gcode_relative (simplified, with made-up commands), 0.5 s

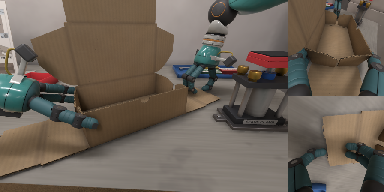R 511 -363 3, -1 17 -99, -11 98 17, 44, tips 0 -31 128, 12 30 131, -12 30 130. L 472 -18 47, 3 -89 -45, -99 -10 13, 126, tips 0 85 139, 12 -69 148, -12 -70 147. Base. Head -22 27. Camera 189 -35 199, 83 -34 -45, -38 -92 0

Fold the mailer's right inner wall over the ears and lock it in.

T1 G91 G1 X-2.8 Y8.5 Z9.3 A0.0 B0.0 C0.0 S32.9
T2 G91 G1 X0.0 Y0.0 Z0.0 A0.0 B0.0 C0.0 S122.2
